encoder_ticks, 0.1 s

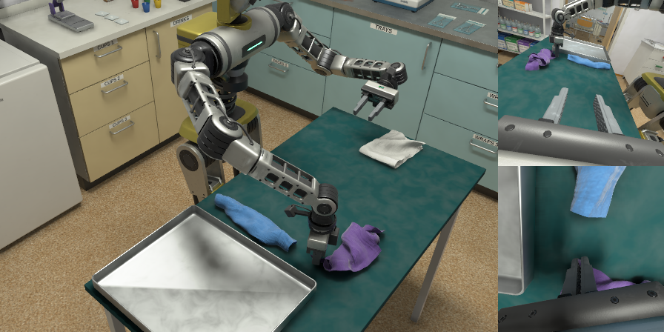R joints 85 38 -117 66 -81 61 7, 527 -297 17, 0 0 -100, -33 95 0, 3. L joints 19 41 -10 91 116 -91 -76, 408 190 174, -8 -95 -31, -100 9 0, 44. Torso joints 480. Base. Camera 881 -1111 1003, -45 64 -62, 81 58 1
3012,2486,721,2803,1127,2743,2132,3,2267,2520,1931,3085,3364,1017,1179,44,480,0,0,2048

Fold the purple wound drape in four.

3035,2492,725,2821,1128,2764,2142,4,2267,2520,1931,3085,3364,1017,1179,44,480,0,0,2048
